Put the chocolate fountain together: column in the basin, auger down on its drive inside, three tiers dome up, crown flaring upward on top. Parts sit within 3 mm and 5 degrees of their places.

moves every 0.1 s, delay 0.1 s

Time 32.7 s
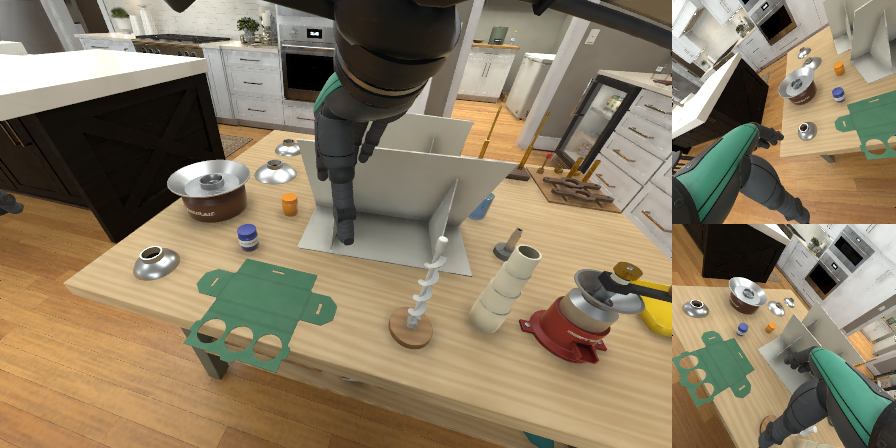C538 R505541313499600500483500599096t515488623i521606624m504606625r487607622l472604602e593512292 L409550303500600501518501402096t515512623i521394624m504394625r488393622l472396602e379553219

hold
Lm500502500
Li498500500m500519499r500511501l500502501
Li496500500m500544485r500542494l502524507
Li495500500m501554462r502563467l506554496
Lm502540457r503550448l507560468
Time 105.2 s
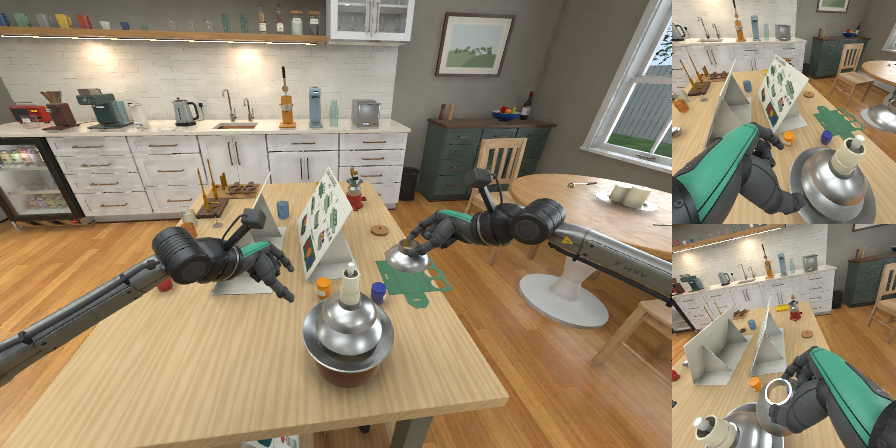C530 R544578369430571510515500599023t515520624i515572625m506545563r490543556l478542551e623557270 L478593355558581508515499401047t515495625i515411625m506456574r490460566l479461559e400573263

R455469488500493500500 L472497499499500507500
R452481485500494501500 L480499500
R453493483501495501500 L488499500500500503500
R459504484501496500500 L494500500
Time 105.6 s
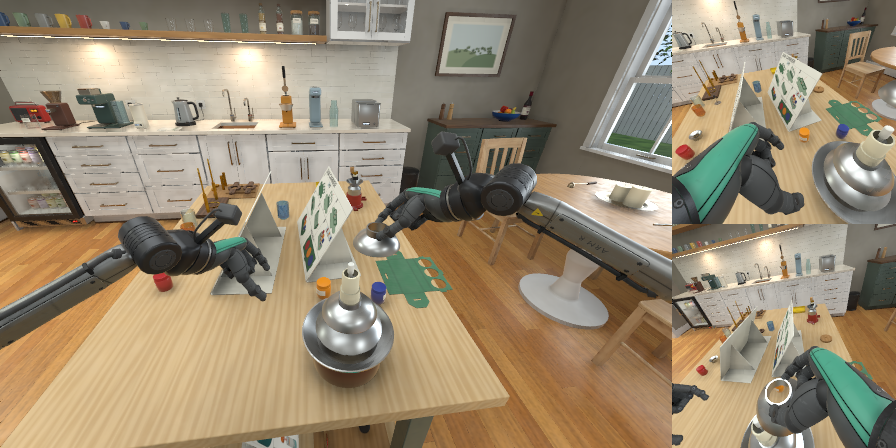C530 R525567364429571504506500600023t515520624i515572625m506545563r490543556l478542551e616561280 L467592354551586508515500401047t515495625i515411625m506456574r490460566l479461559e394568260

R468509487500497500500
R478509491
R486506494500499500500
R493503497
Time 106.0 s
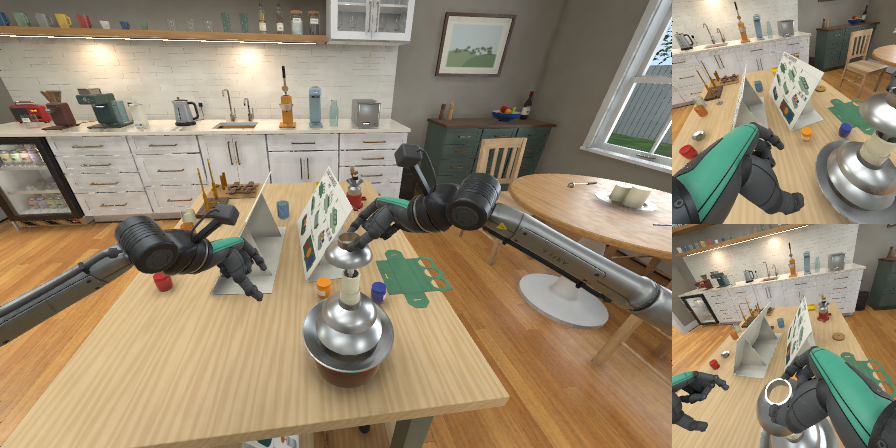C530 R513571359429571502503500600023t515520624i515572625m506545563r490543556l478542551e611565285 L466592354550586508515500401047t515495625i515411625m506456574r490460566l479461559e394568259

hold
hold
hold
hold
R507511499500500501500
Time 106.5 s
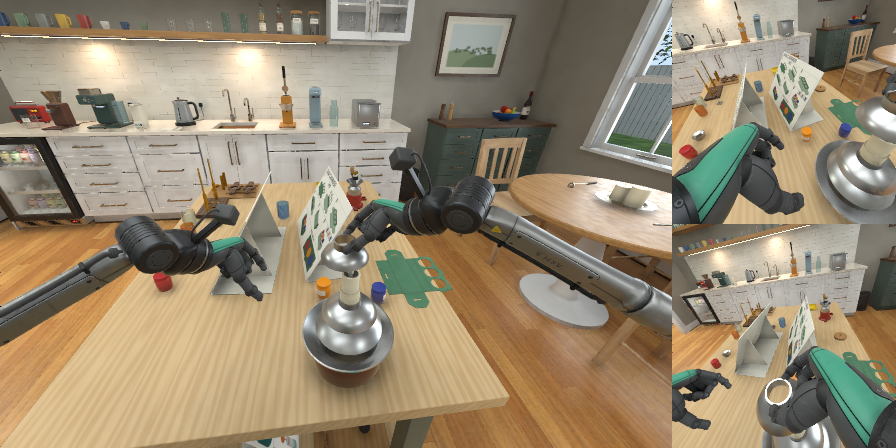C530 R511571359429571502502500600023t515520624i515572625m506545563r490543556l478542551e610566286 L466592354550586508515500401047t515495625i515411625m506456574r490460566l479461559e394568260

R512523498499500501500
R511528498499500501500
R505525499
R501519499
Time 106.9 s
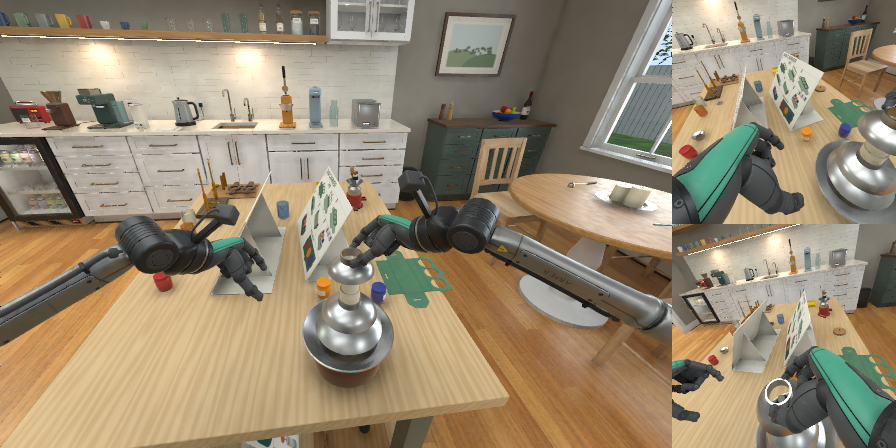C530 R515580358428570501502501600023t515520624i515572625m506545563r490543556l478542551e613567282 L466592354550586508515500401047t515495625i515411625m506456574r490460566l479461559e394568260

R499513499
R499506500
R500502500
hold
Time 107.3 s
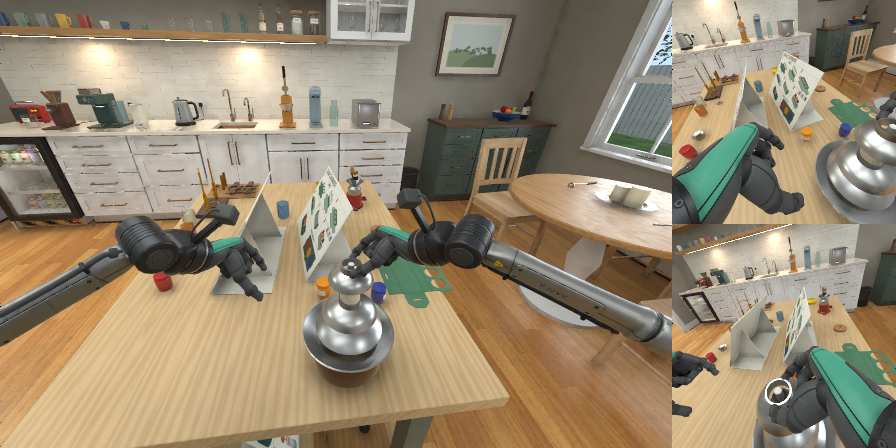C530 R515585358428570501502501600023t515520624i515572625m506545563r490543556l478542551e614568280 L466592354550586508515500401047t515495625i515411625m506456574r490460566l479461559e394568260

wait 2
R500501500
R500503500
R500504500500500501500
R500503500
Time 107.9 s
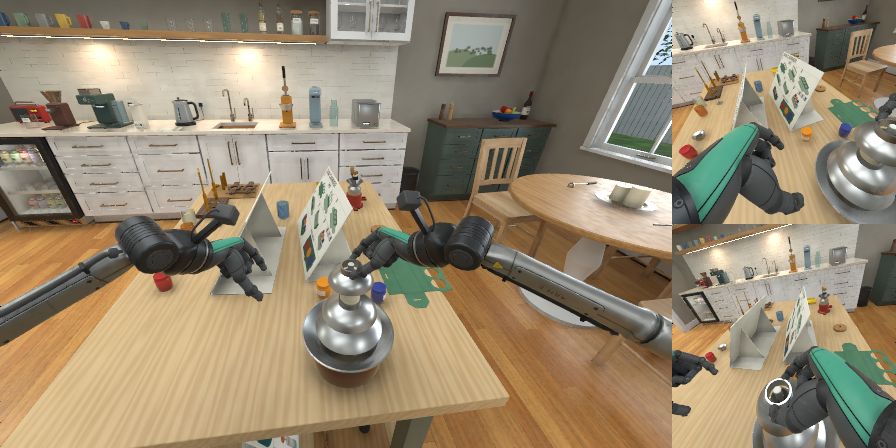C530 R515586358428570501502501600023t515520624i515572625m506545563r490543556l478542551e614569280 L466592354550586508515500401047t515495625i515411625m506456574r490460566l479461559e394568260

R501502500
R500502499
R500503499
R500504500
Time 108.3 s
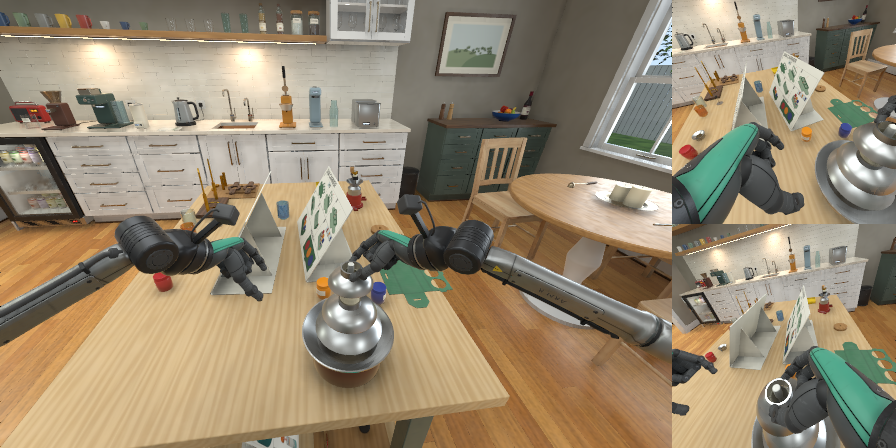C530 R515587358428569501502501600023t515520624i515572625m506545563r490543556l478542551e614569279 L466592354550586508515500401047t515495625i515411625m506456574r490460566l479461559e394568260

R500505500
R500505499
R500505499
R500505500
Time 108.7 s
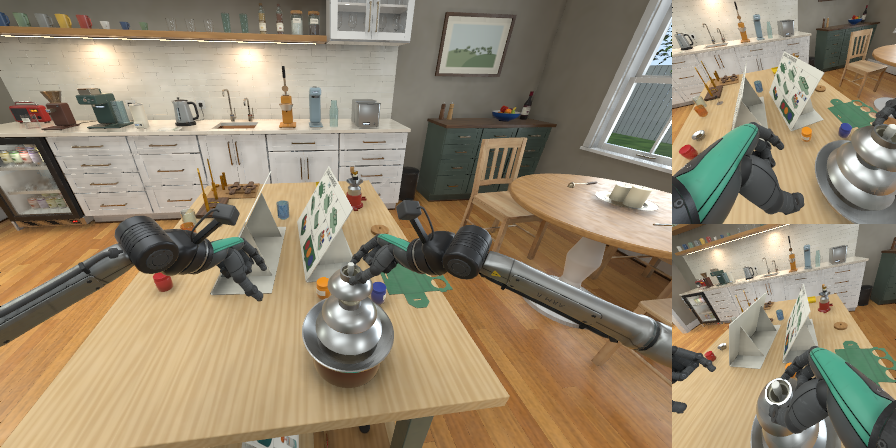C530 R515589358428569501502501600023t515520624i515572625m506545563r490543556l478542551e614569279 L466592354550586508515500401047t515495625i515411625m506456574r490460566l479461559e394568259

R500506500
R500506500
R500505500
R500505500
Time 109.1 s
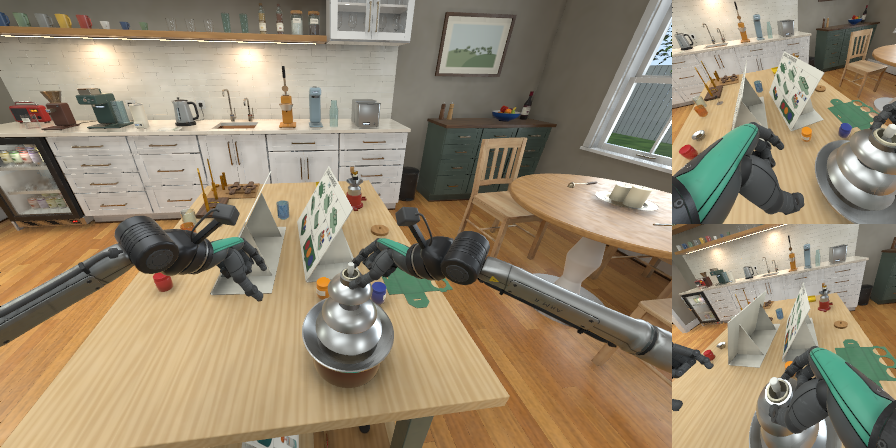C530 R515592358428569501502501600023t515520624i515572625m506545563r490543556l478542551e614570279 L466592354550586508515500401047t515495625i515411625m506456574r490460566l479461559e394568260

R500506499
R500506499
R500505500
R500505500
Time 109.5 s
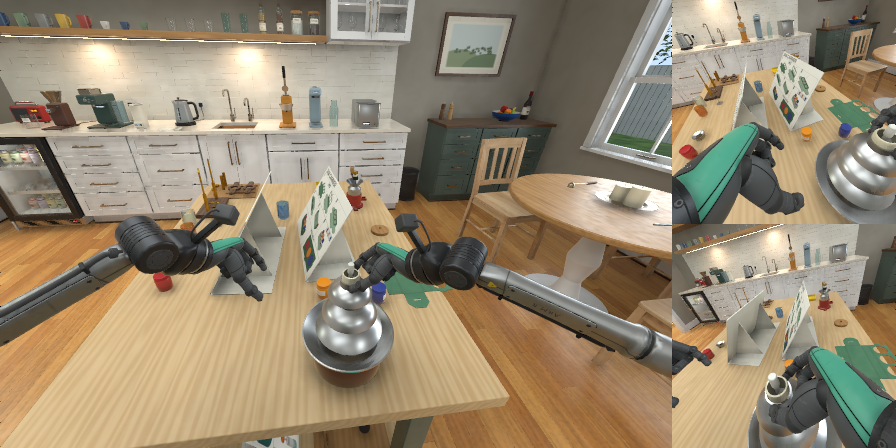C530 R515595358428569501502501600023t515520624i515572625m506545563r490543556l478542551e614571278 L466592354550586508515500401047t515495625i515411625m506456574r490460566l479461559e394568260

R500505500
R500504500
hold
hold
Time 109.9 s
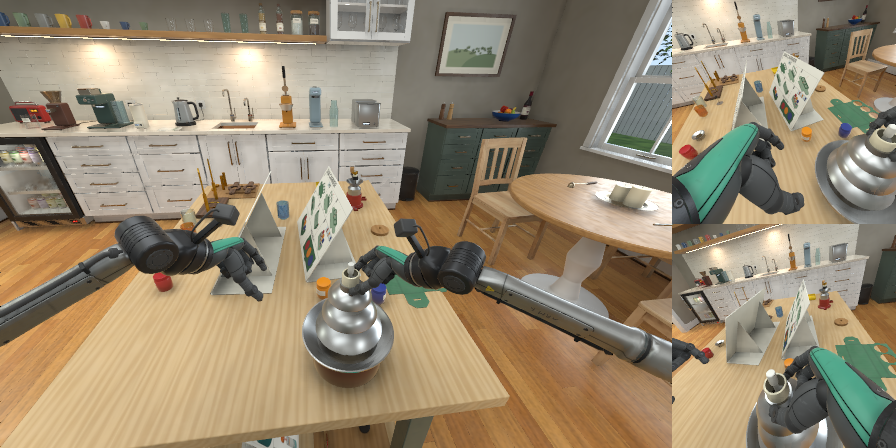C530 R515596358428569501502501600023t515520624i515572625m506545563r490543556l478542551e614572278 L466592354550586508515500401047t515495625i515411625m506456574r490460566l479461559e394568260

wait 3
Rt501510498i501491498
Rt500499500i500499500
Ri500501500
Rt500499500i500501500
Rt500499500i500502500
R501499500t500498500i500503500
R503498500t500492500i500508500m500499504r500498504l500498503
R506494500t500490500i500511500m500498507r500499503l500499503
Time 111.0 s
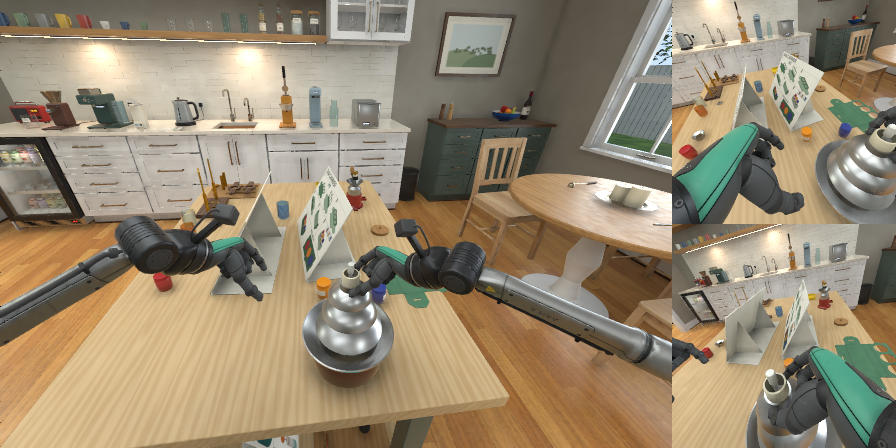C530 R515596358428569501502501600029t515517624i515576626m506545563r490543556l478542551e614572278 L466592354550586508515500401047t515495625i515411625m506456574r490460566l479461559e394568260

R515485499i500508500m500498507r500498507l501498506
R525475499m500500506r500500504l501500504
R530466501500498500500m500501504r500500504l500500503
R528461502500495500500m500501503r500500502l500500502
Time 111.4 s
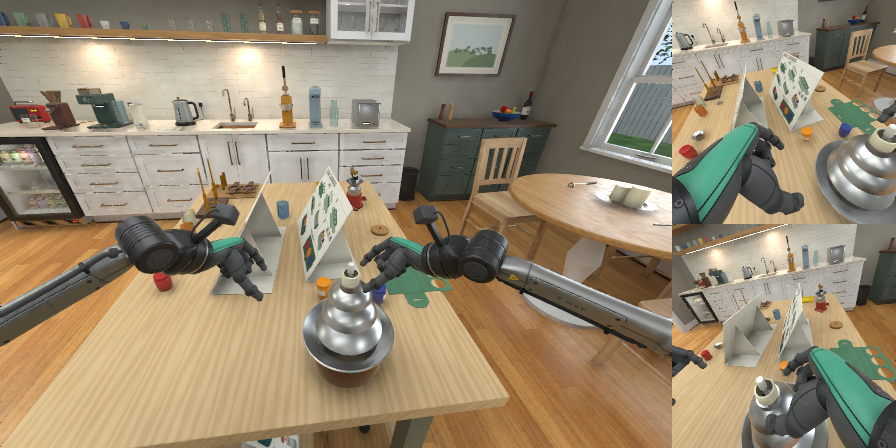C530 R523589358428569501502501600042t515508624i515585626m506543572r490541563l479540557e618566275 L466592354550586508515500401047t515495625i515411625m506456574r490460566l479461559e394568259

R520462504500492500500r500500502
R511467505500491500500
R505475504500493500500r500499501l500500501
R502483503500496500500r500499501 L500500500
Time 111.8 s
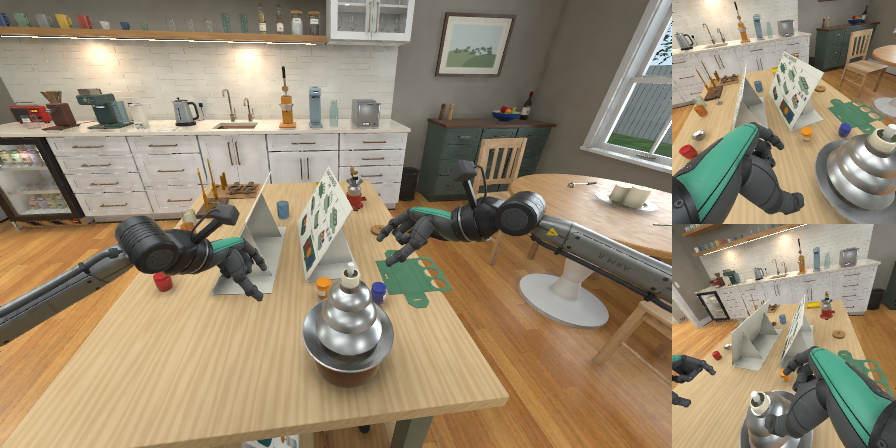C530 R530574359428569493491501600042t515507624i515585626m506544574r490541565l478540558e621559274 L466592354550586508515500401047t515495625i515411625m506456574r490460566l479461559e394568260

R501491501500498500500l501499501
hold
hold
hold
hold
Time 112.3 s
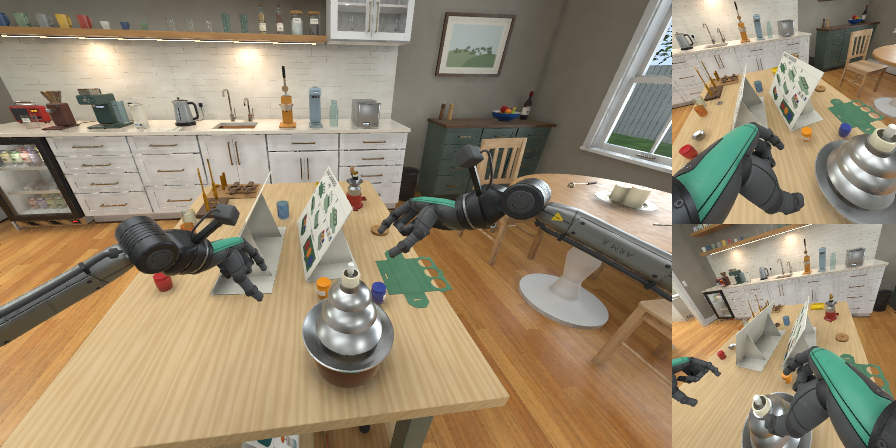C530 R530571359429569491489501599042t515507624i515585626m506544574r490540566l479539559e620559276 L466592354550586508515500401047t515495625i515411625m506456574r490460566l479461559e394568260

hold
R500500500
B500502499
B499505497
B498509495
B497512493
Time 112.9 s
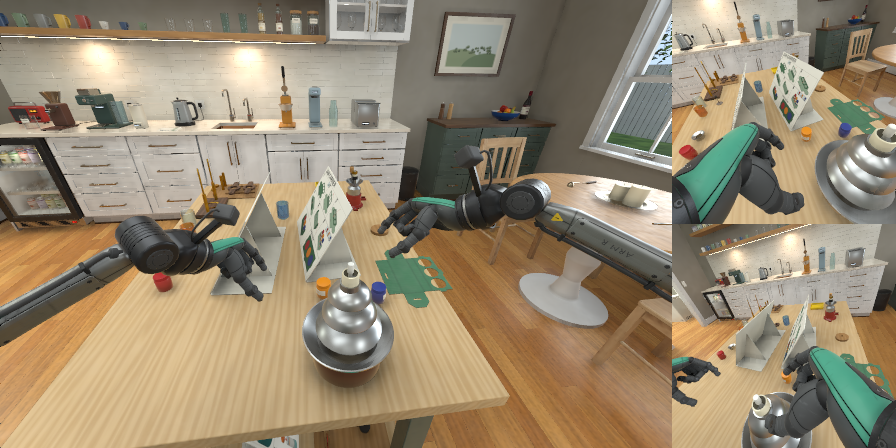C530 R530571359428569491489501599042t515507624i515585626m506544574r490540566l479539559e619559275 L466592354550586508515500401047t515495625i515411625m506456574r490460566l479461559e393568259

B496516490
B496520488
B495523487
B494526485
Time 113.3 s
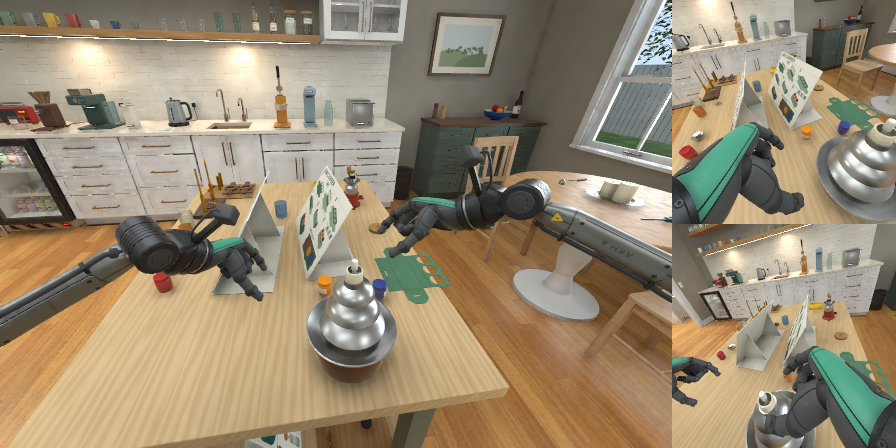C530 R530571360428569491489501599042t515507624i515585626m506544574r490540566l479539559e619559276 L466592354550586508515500401047t515495625i515411625m506456574r490460566l479461559e393568260

B494530482
B493534480
B492536479
B492539478
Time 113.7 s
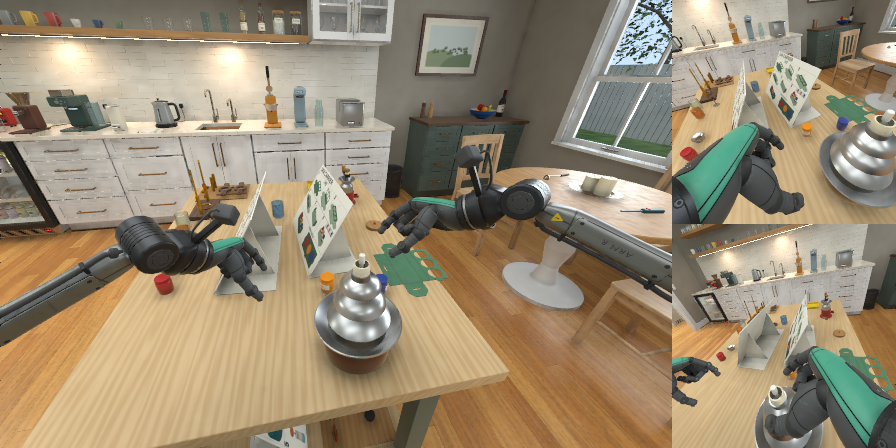C530 R530571359428569491489501599042t515507624i515585626m506544574r490540566l479539559e619559275 L466592354550586508515500401047t515495625i515411625m506456574r490460566l479461559e393568259

B492542476
B491545474
B490547472
B490550471
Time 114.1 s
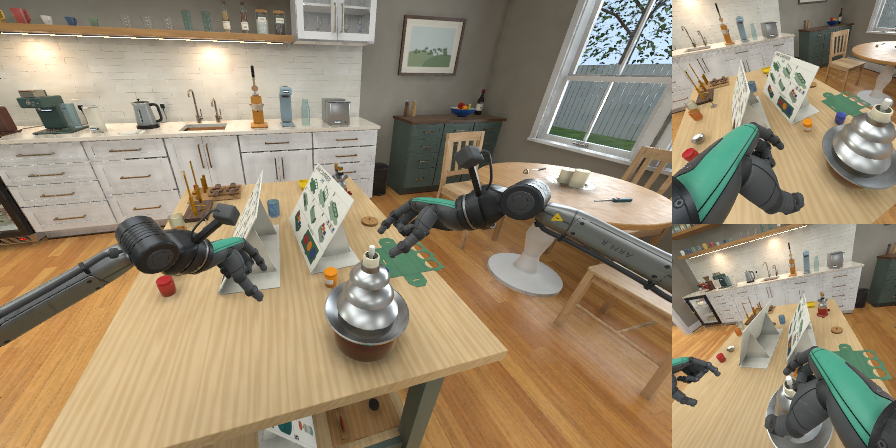C530 R530571359428569491489501599042t515507624i515585626m506544574r490540566l479539559e620559275 L466592354550586508515500401047t515495625i515411625m506456574r490460566l479461559e394568259

B490552470
B489554469
B489555468
B489557467
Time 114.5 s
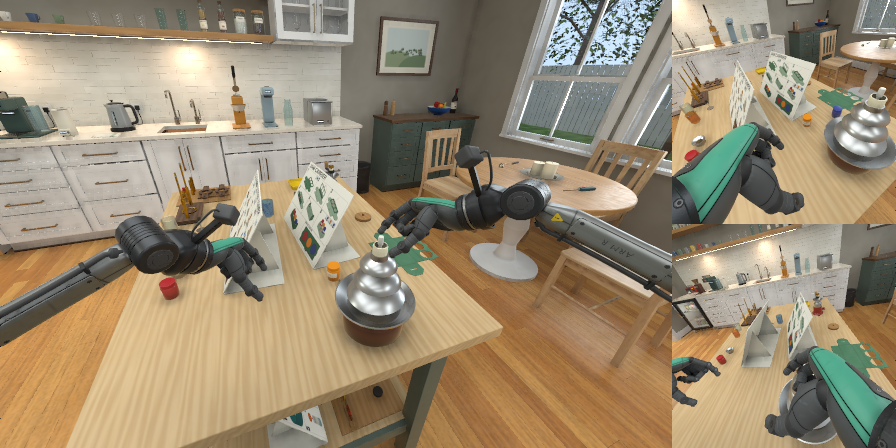C530 R530571360428569491489501599042t515507624i515585626m506544574r490540566l479539559e620559276 L466592354550586508515500401047t515495625i515411625m506456574r490460566l479461559e394568260

B489558466
B488560465
B488561465
B488561465
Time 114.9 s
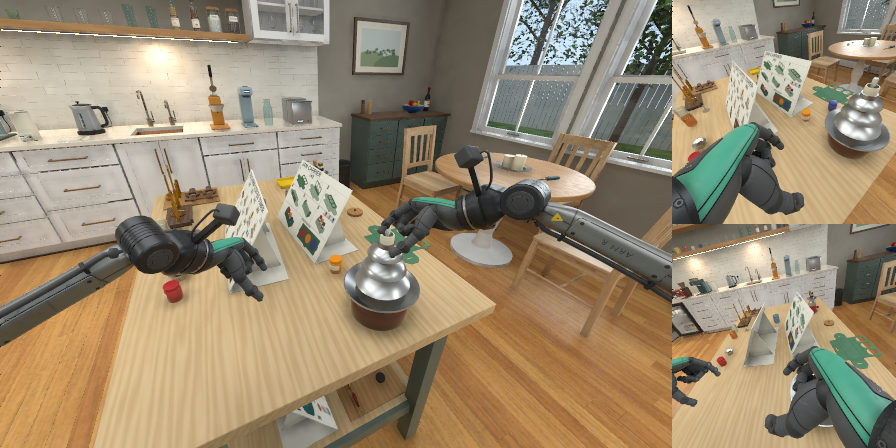C530 R530571359428569491489501599042t515507624i515585626m506544574r490540566l479539559e620559276 L466592354550586508515500401047t515495625i515411625m506456574r490460566l479461559e394568260

B488561465
B488562464
B488562464
B488561464
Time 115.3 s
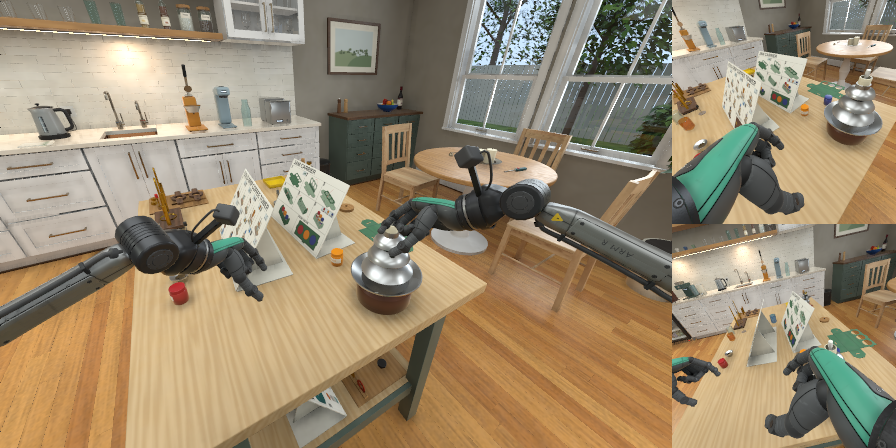C530 R530571360428569491489501599042t515507624i515585626m506544574r490540566l479539559e620559276 L466592354550586508515500401047t515495625i515411625m506456574r490460566l479461559e394568260

B488561465
B488560465
B488559466
B489558466
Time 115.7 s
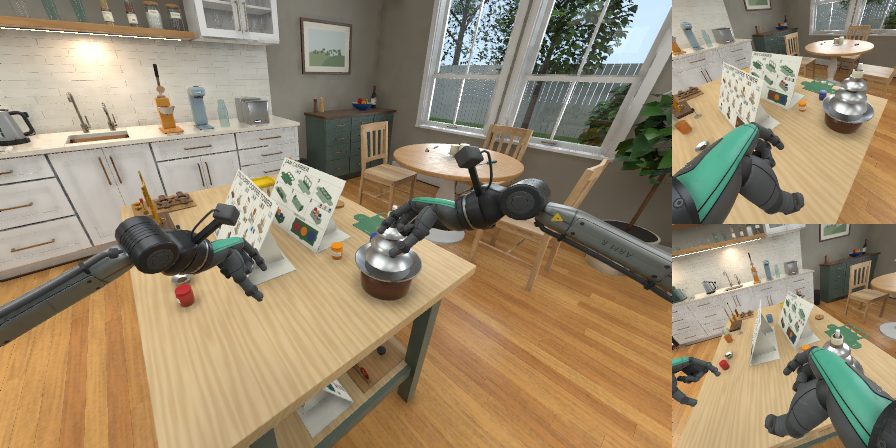C530 R530571360428569491489501599042t515507624i515585626m506544574r490540566l479539559e620559276 L466592354550586508515500401047t515495625i515411625m506456574r490460566l479461559e394568260

B489557467
B489555468
B489553469
B490551470
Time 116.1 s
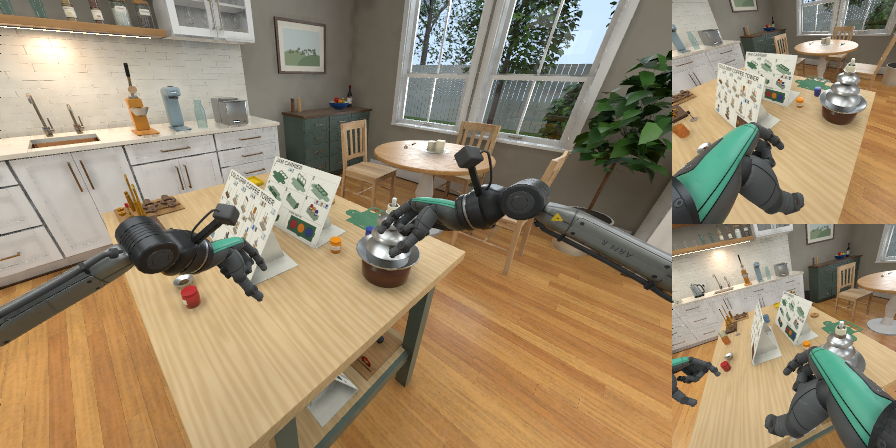C530 R530571360429569491489501599042t515507624i515585626m506544574r490540566l479539559e620559276 L466592354550586508515500401047t515495625i515411625m506456574r490460566l479461559e394568260

B490549472
B491547473
B491545474
B491542476
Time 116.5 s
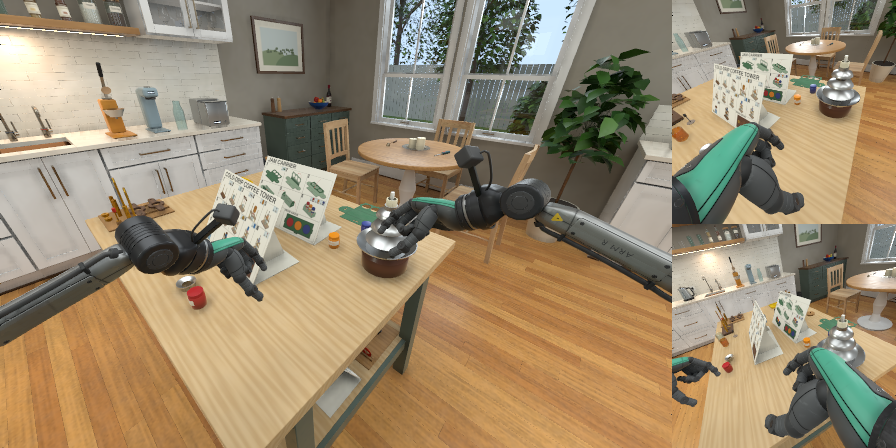C530 R530571360429569491489501599042t515507624i515585626m506544574r490540566l479539559e620559276 L466592354550586508515500401047t515495625i515411625m506456574r490460566l479461559e394568260

B492539478
B493535479
B493532481
B494529483
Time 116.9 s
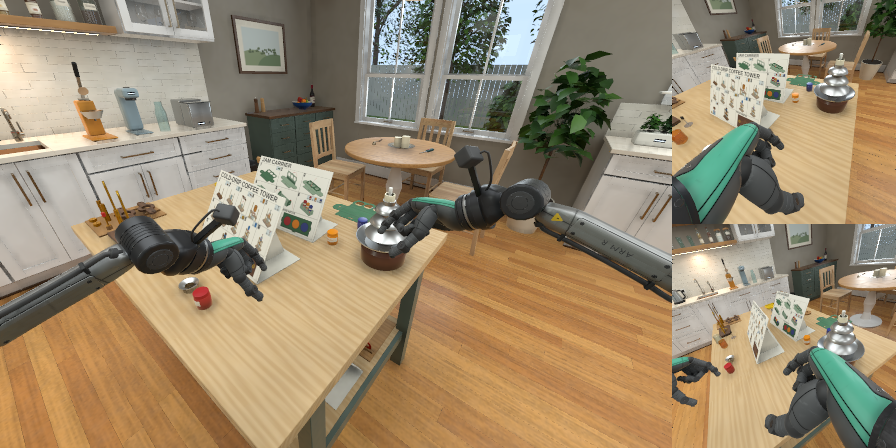C530 R530571360429569491489501599042t515507624i515585626m506544574r490540566l479539559e620559276 L466592354550586508515500401047t515495625i515411625m506456574r490460566l479461559e394568260

B495526485
B495523487
B495519489
B496516491
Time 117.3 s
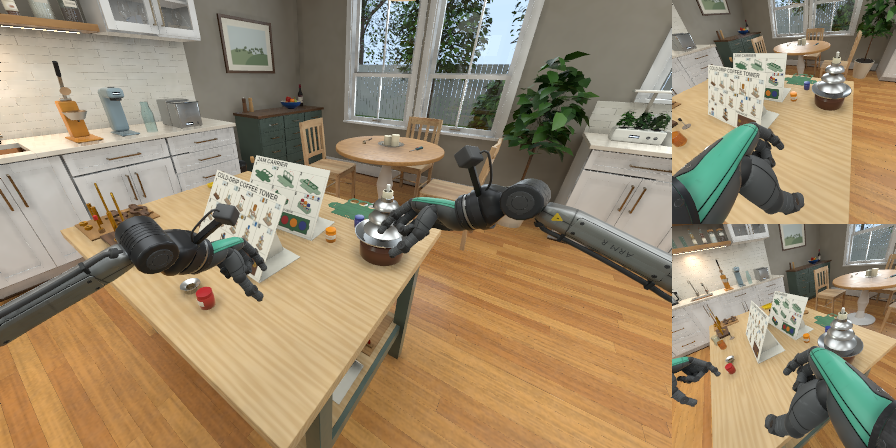C530 R530571360429569491489501599042t515507624i515585626m506544574r490540566l479539559e620559276 L466592354550586508515500401047t515495625i515411625m506456574r490460566l479461559e394568260

B498512493
B499508495
B499504497
B500504496
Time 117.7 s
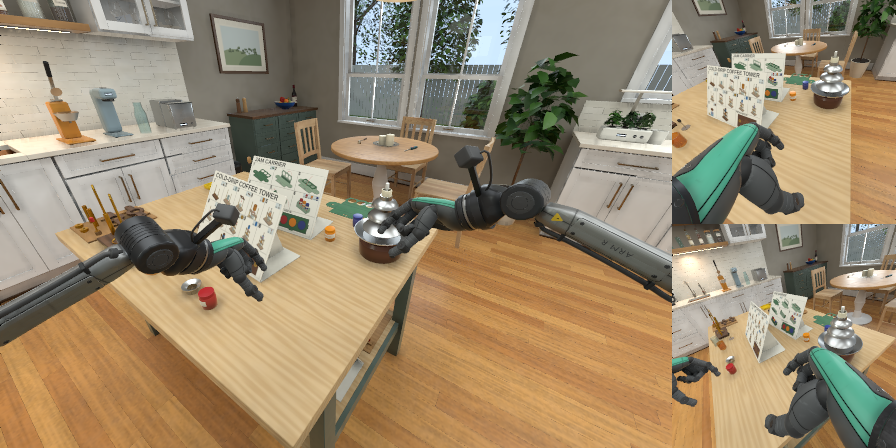C530 R530571360429569491489501599042t515507624i515585626m506544574r490540566l479539559e620559276 L466592354550586508515500401047t515495625i515411625m506456574r490460566l479461559e394568260

B502510486
B505519471
B508530456
B511538444
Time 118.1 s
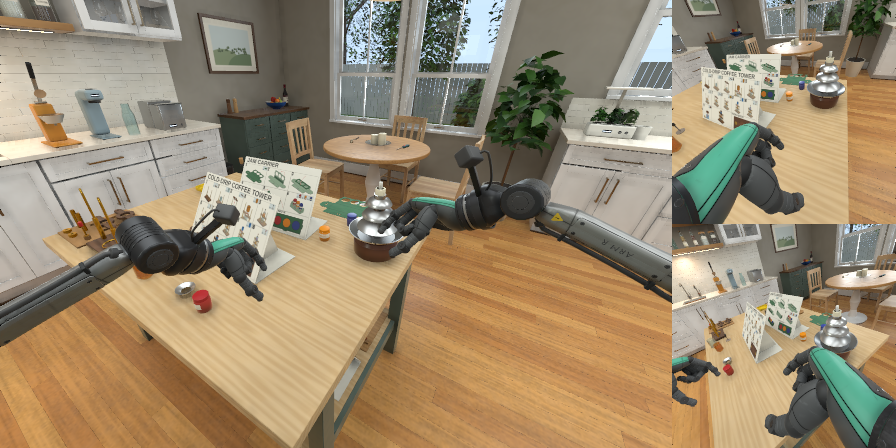C530 R530571360428569491489501599042t515507624i515585626m506544574r490540566l479539559e618559276 L466592354549587508515500401047t515495625i515411625m506456574r490460566l479461559e392568260

B512544434
B514547428
B514549426
B514548429
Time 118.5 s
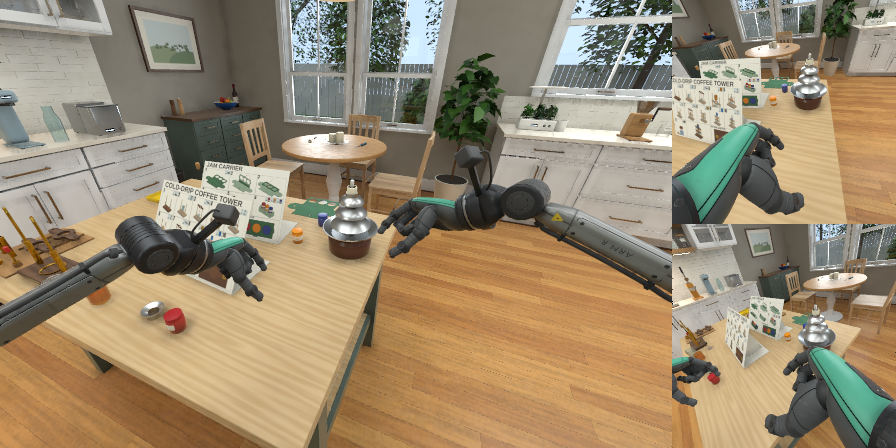C530 R530571360429569491489501599042t515507624i515585626m506544574r490540566l479539559e620559276 L466592354550586508515500401047t515495625i515411625m506456574r490460566l479461559e394568260

B512544435
B511537444
B508529457
B505519472
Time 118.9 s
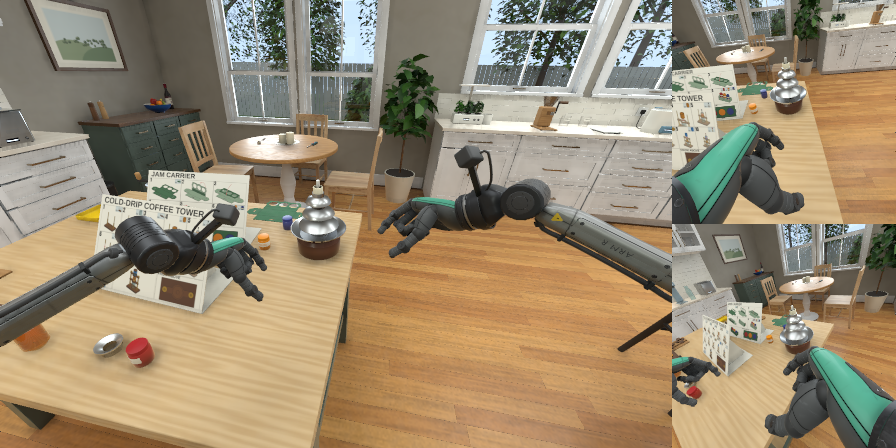C530 R531571360429570491489501599042t515507624i515585626m506544574r490540566l479539559e621559276 L466592354550586508515500401047t515495625i515411625m506456574r490460566l479461559e395568260

B502508487
hold
hold
hold
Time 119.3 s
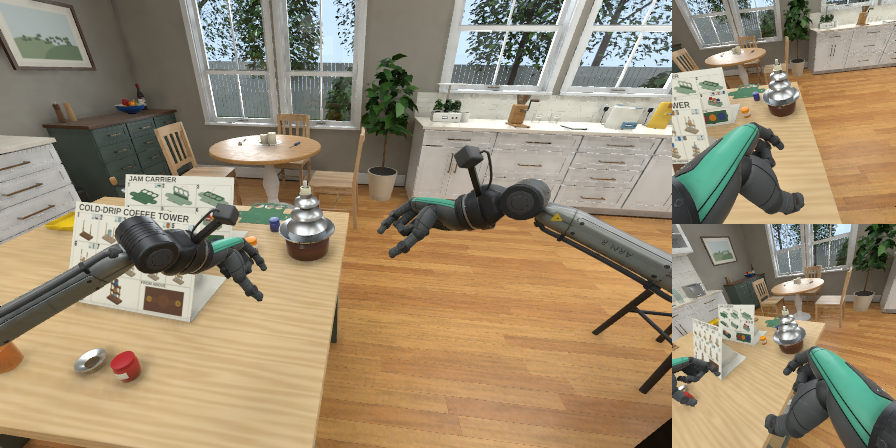C530 R530571359429569491489501599042t515507624i515585626m506544574r490540566l479539559e620559276 L466592354550586508515500401047t515495625i515411625m506456574r490460566l479461559e394568259

hold
hold
hold
hold
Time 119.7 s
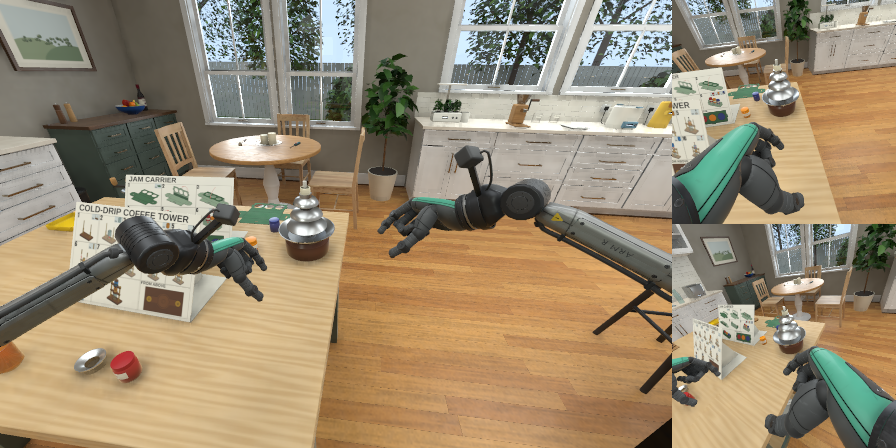C530 R530571359429569491489501599042t515507624i515585626m506544574r490540566l479539559e620559276 L466592354550586508515500401047t515495625i515411625m506456574r490460566l479461559e394568260

hold
hold
hold
L483504498500499500500t500505500i500495500
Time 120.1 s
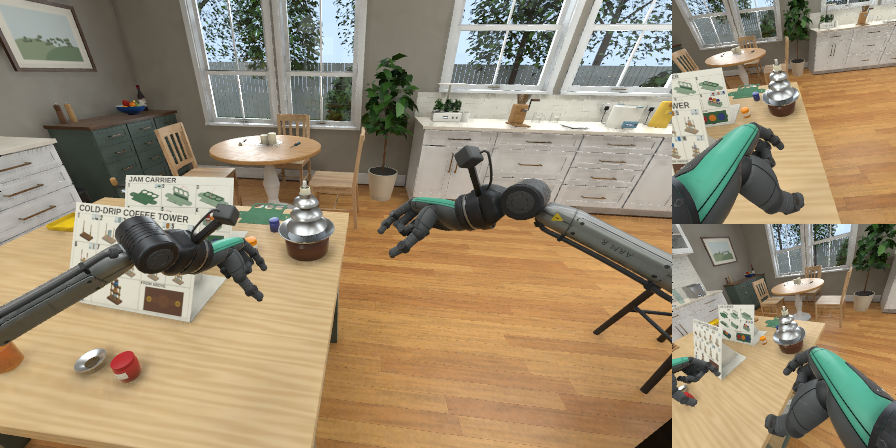C530 R530571360428569491489501599042t515507624i515585626m506544574r490540566l479539559e620559276 L466592354550586508515500401047t515495625i515411625m506456574r490460566l479461559e394568260

L466508497500498500500
L453511496500496500500
L448513495500496500500
L446514495500495500500
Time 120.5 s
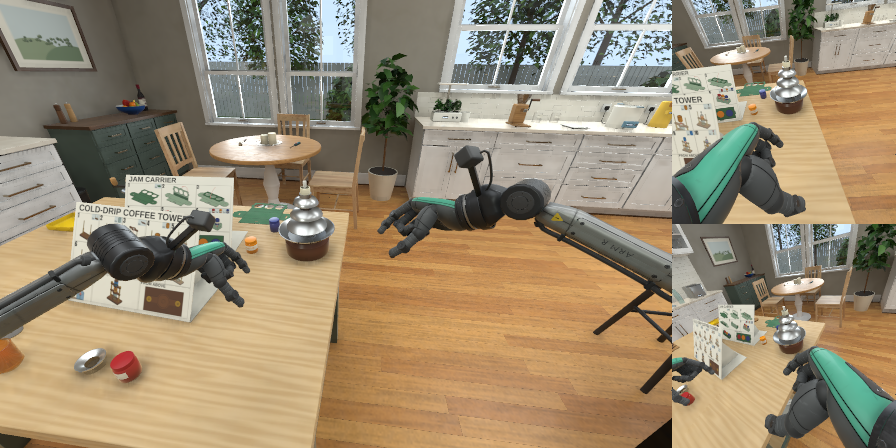C530 R530571359428569491489501599042t515507624i515585626m506544574r490540566l479539559e620559276 L454595353549586509518500402054t515500625i515406626m506456574r490460566l479461559e389567253

L447515496500495500500
L447515496500494500500
L447515495500494500500e489490477
L447516494500493500500e490489479
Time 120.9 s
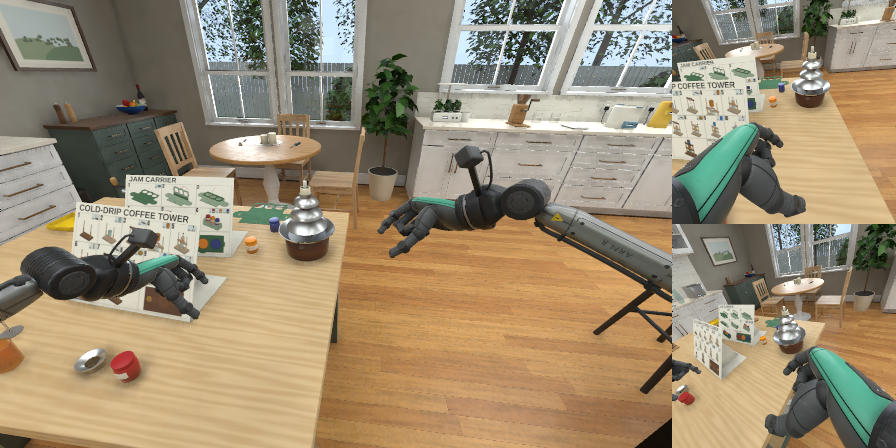C530 R530571359428569491489501599042t515507624i515585626m506544574r490540566l479539559e620559276 L432601351549586513525500403054t515500625i515406625m506456574r490460566l479461559e383565241

L447517494500493500500
L448517495500493500500
L448517495500492500500
L449520495500492500500
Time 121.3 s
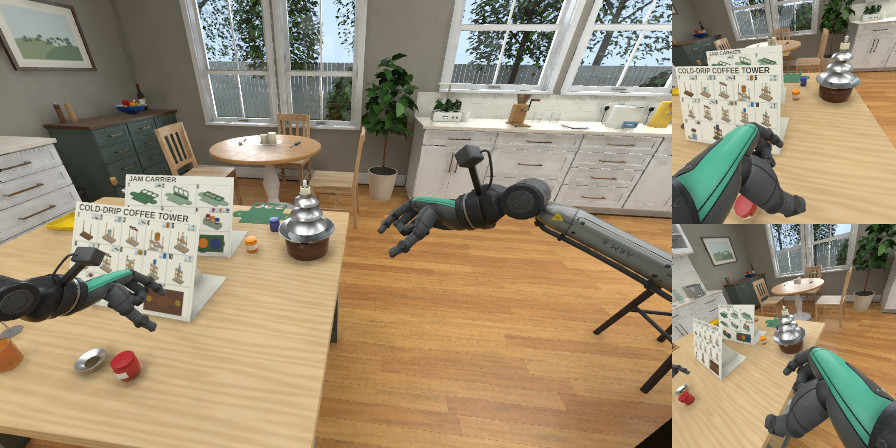C530 R530571359428569491489501599042t515507624i515585626m506544574r490540566l479539559e620559276 L409608349547586518535500406054t515500625i515406625m506456574r490460566l479461559e380561233

L449522495500492500500
L451523496500492500500
L452525496500492501500
L454529496500493501500
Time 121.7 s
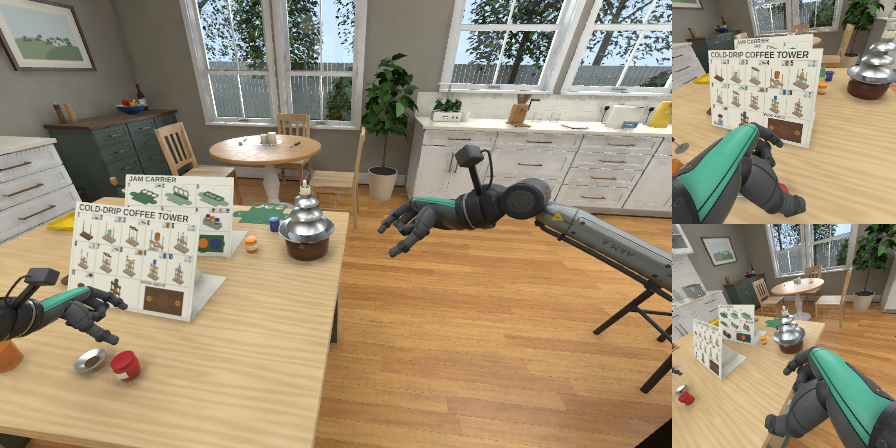C530 R530571359429569491489501599042t515507624i515585626m506544574r490540566l479539559e620559276 L388617347545586523545500411054t515500625i515406625m506456574r490460566l479461559e380562230

L456532497500493500500
L460535498500493500500
L464536499500494501500
L472534500500495501500
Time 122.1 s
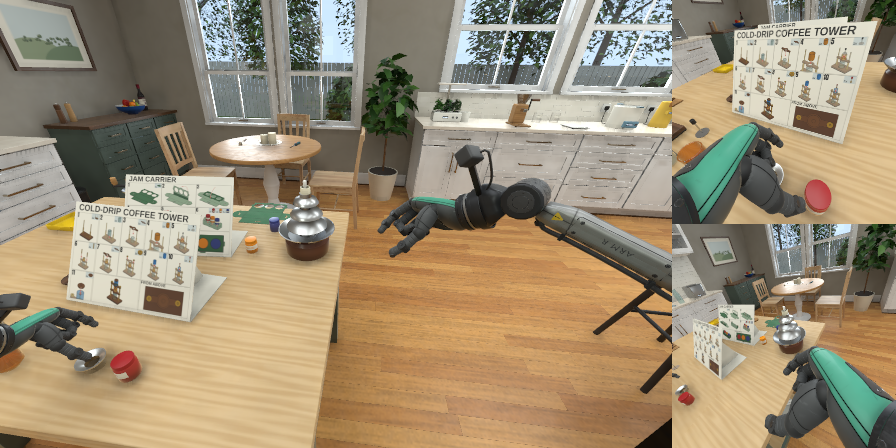C530 R530571359429569491489501599042t515507624i515585626m506544574r490540566l479539559e620559276 L369630346543586527554500416054t515500625i515406625m506456574r490460566l479461559e382567233

L479529501
L486522502500498501500
L491515501500498501500
L496507501
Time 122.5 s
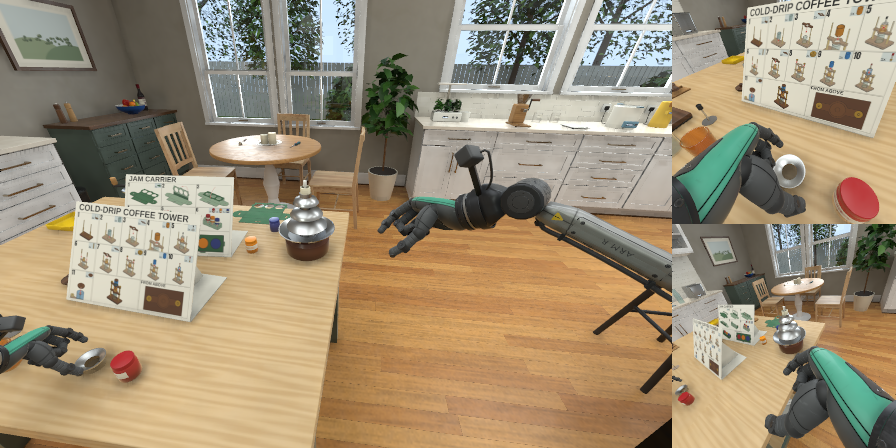C530 R530571359429569491489501599042t515507624i515585626m506544574r490540566l479539559e620559275 L359642346541586529558500418054t515500625i515406625m506456574r490460566l479461559e387575239

hold
hold
hold
hold
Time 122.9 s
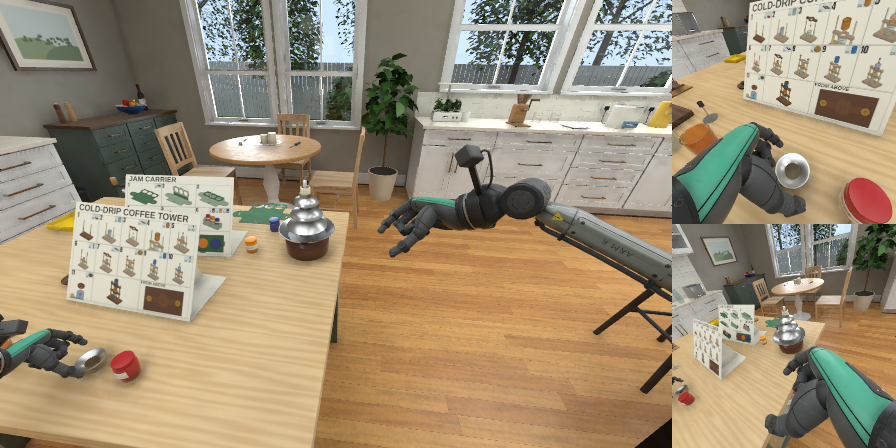C530 R530571359429569491489501599042t515507624i515585626m506544574r490540566l479539559e620559276 L358644346541587529559500419054t515500625i515406625m506456574r490460566l479461559e388576240

L501510504t500496500i500504500
L503519508
L506521508t500499500i500501500
L506515506t500499500i500502500
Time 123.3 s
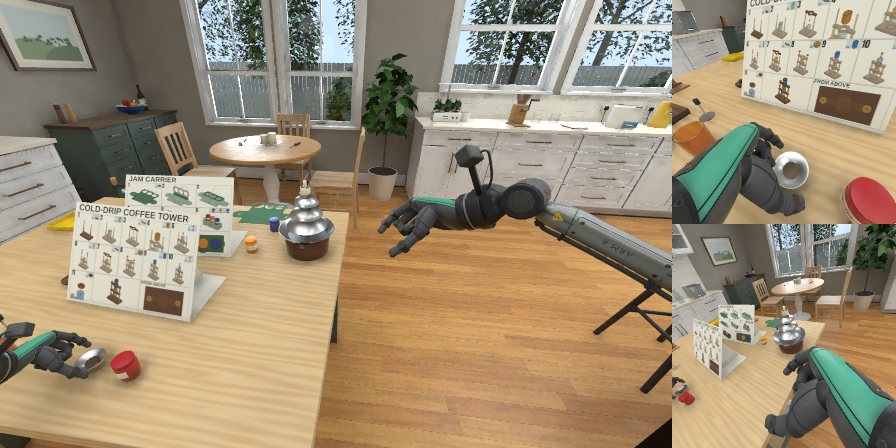C530 R530571359429569491489501599042t515507624i515585626m506544574r490540566l479539559e620559276 L359648348541587529558500419050t515497625i515409625m506456574r490460566l479461559e390578244

L504508503t500494500i500506500m500500499r500500499l500500499
Lt500499500i500501500m500500501r500500501l500500501
Lr500500501l500500501
Lm500500501
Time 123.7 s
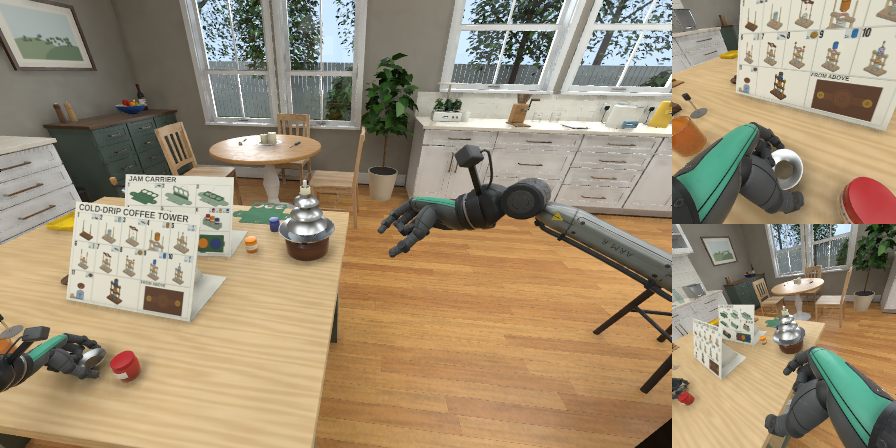C530 R530571359429569491489501599042t515507624i515585626m506544574r490540566l479539559e620559276 L361652349541587529558500419044t515494625i515413626m506456574r490460565l479461559e393580247

Lt500498500i500502500
Lt500496500i500504500
Li500504500
Lt500496500i500504500
Lt500497500i500504500
Lt500497500i500504500
Lt500497500i500505500
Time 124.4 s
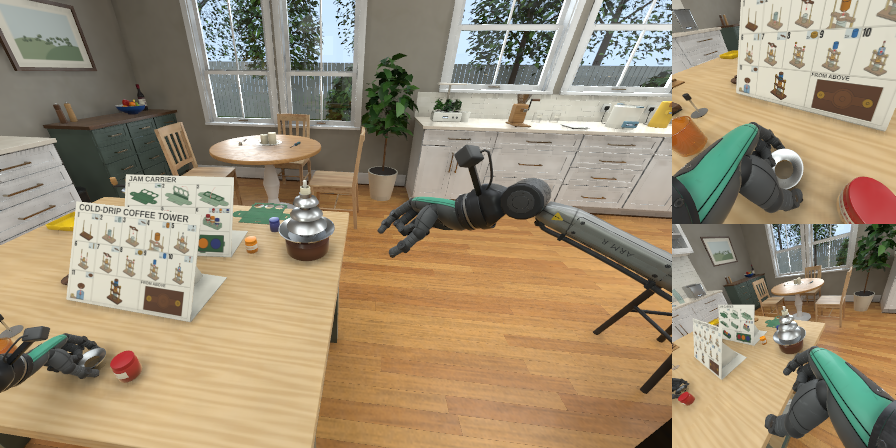C530 R530571359429569491489501599042t515507624i515585626m506544574r490540566l479539559e620559276 L360652349541587529559500419039t515490625i515417626m506456575r490460566l479461560e393580247

Lt500497500i500505500
Lt500497500i500505500
Lt500497500i500505500
Lt500496500i500506500
Lt500498500i500503500m500500499l500500499
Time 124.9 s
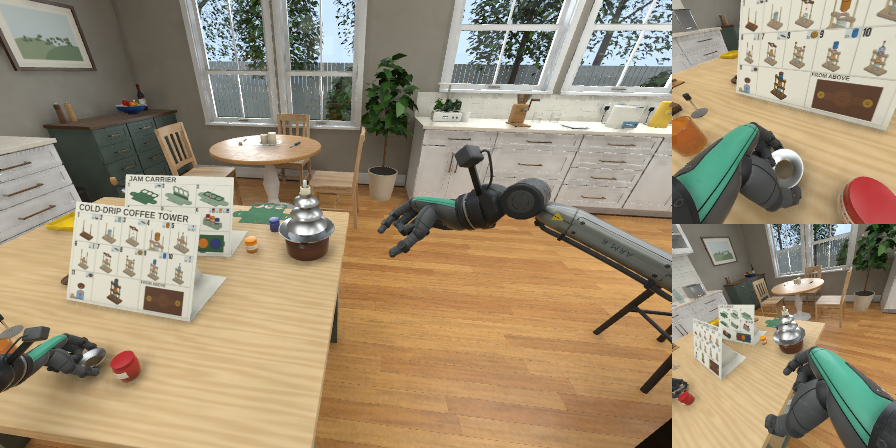C530 R530571359429569491489501599042t515507624i515585626m506544574r490540566l479539559e620559276 L360652349540587529559500419032t515487625i515424626m506456575r490460566l479461560e393580247

Lt501494499i501506499m500500498r500500498l500500498
Lt501489499i501510498m500500497r500500497l501500497
L500497500t501488499i501510498m500500497r500500497
L500485500t501487498i501511498m500500497r500500497l501499497e491490493
L500471500500501500500i501511498m500500497r500500497e484482486
